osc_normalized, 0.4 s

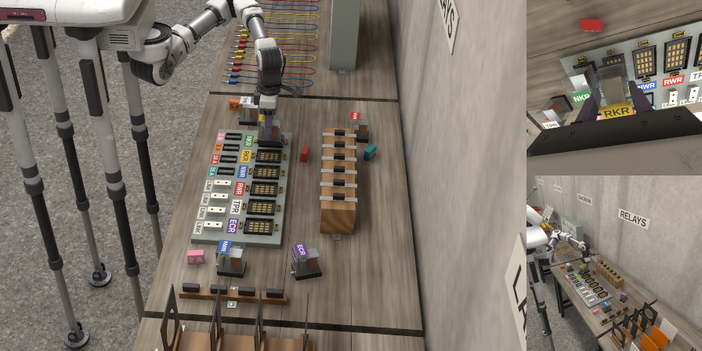R 591 -50 140, -1 0 -100, 0 -100 0, 50. Base. Camera 749 -1729 1312, -8 77 -63, 100 10 -1

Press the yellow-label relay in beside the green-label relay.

[-0.006, -0.022, -0.202, -0.005, -0.010, 0.011, 0.28, 0.000, 0.000, 0.000]
